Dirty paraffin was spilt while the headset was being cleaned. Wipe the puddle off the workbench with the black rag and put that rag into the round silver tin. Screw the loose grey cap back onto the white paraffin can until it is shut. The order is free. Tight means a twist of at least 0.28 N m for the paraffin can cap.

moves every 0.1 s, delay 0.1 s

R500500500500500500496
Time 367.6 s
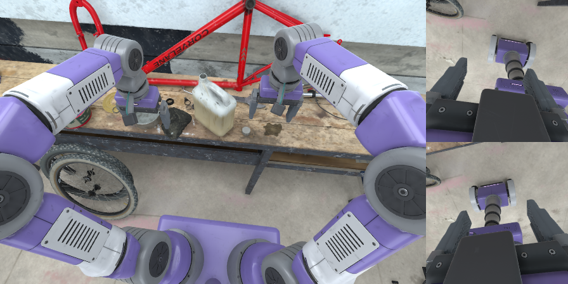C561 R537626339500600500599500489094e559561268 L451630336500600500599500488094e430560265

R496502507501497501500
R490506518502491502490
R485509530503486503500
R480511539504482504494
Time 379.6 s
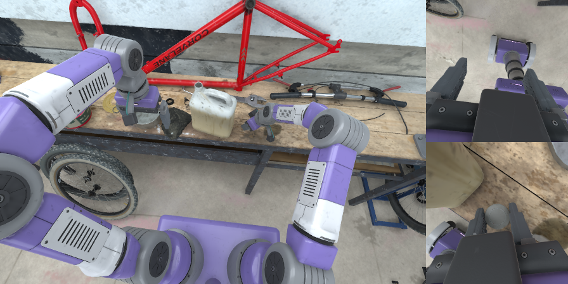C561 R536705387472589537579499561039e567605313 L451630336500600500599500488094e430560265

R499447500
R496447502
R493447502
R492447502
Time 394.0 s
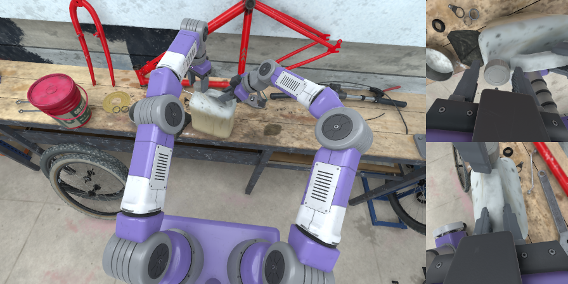C561 R505665392436573523534500594022e569602310 L482660400500600500576500435055e464608328

hold
L500500500500500500460
L500500500500502500500
L500502500500508500500
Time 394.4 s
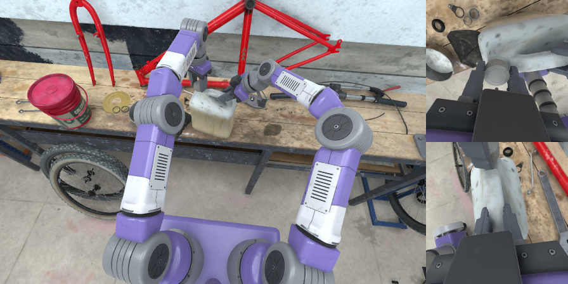C561 R505665392436573523534500594022e569602310 L482660400500600500575500434039e463608328

L500503500500518500500
L500503500500533500500
L500503500500547500500
L500503500500553500500
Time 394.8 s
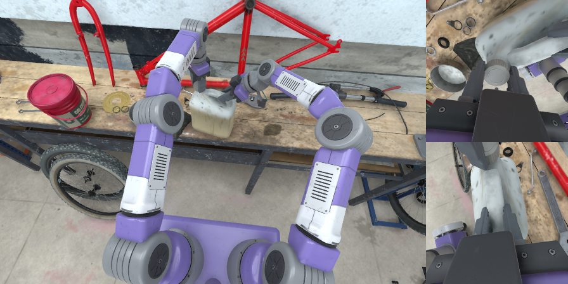C561 R505665392436573523534500594022e569602311 L482660400500600500537500407039e463608328

L500503500500555500500
L500503500500555500500
L500503500500554500500
L500502500500554500500
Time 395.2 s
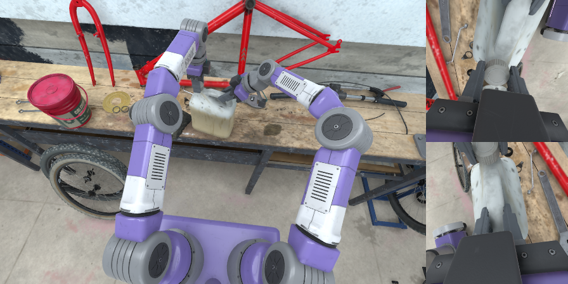C561 R505665392436573523534500594022e569602311 L482660400500600500467500406039e462608328

L500502500500553500500
L500502500500546500500
L500502500500537500500
L500502500500527500500
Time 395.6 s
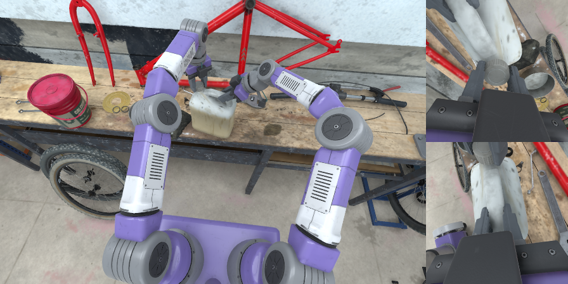C561 R505665392436573523534500594022e569602311 L482660400500600500413500451039e461609328

L500502500500519500500
L500502500500511500500
hold
hold
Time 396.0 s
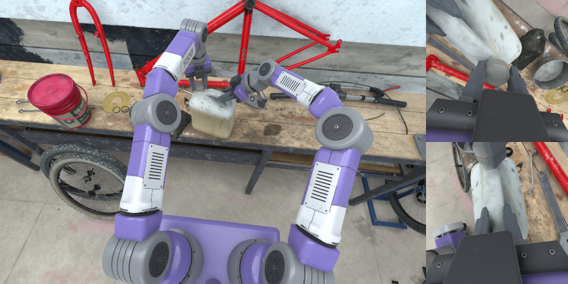C561 R505665392436573524534500594022e569602310 L482660400500600500404500471039e461609328

R500500500500500500536 L499502500500502501523
hold
hold
R501500501500499500500
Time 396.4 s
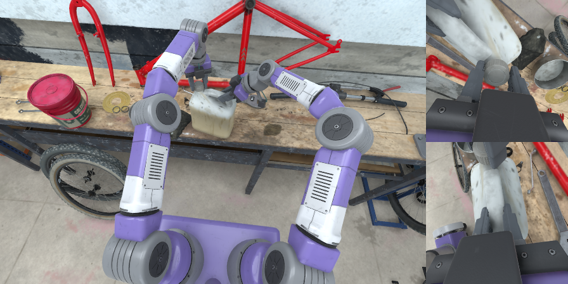C561 R505665392436573524535500594022e569601310 L482661400500600500404500472049e461609328

hold
L501499500500500500500
R499500499
hold
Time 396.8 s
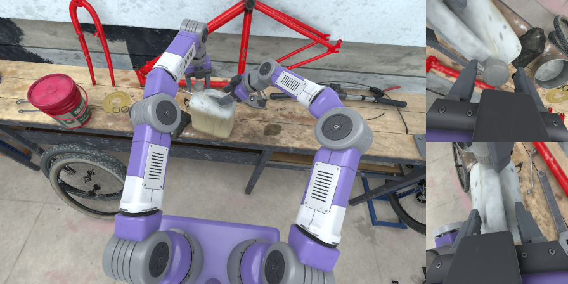C561 R505665392436573523534500594058e569602310 L482661400500600500404500472062e461609328

hold
hold
R509490497499500499500 L500490498
R518479493499500498500 L499478496500498500500
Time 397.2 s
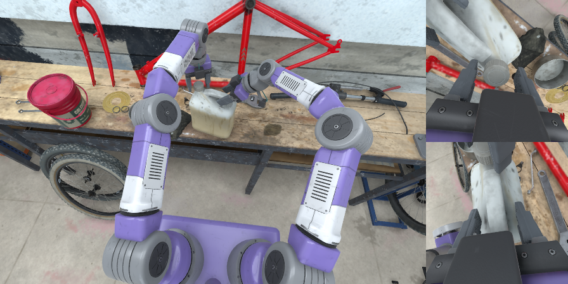C561 R505664391436573523534500594058e569602310 L482660399500600500404500472062e461609328

R525472489498501497500 L497470492500489500500
R529472486496503496504 L495471488501479500503
R533478481493507495500 L487481491503468500500
R535484477490510495507 L479492494506460500506
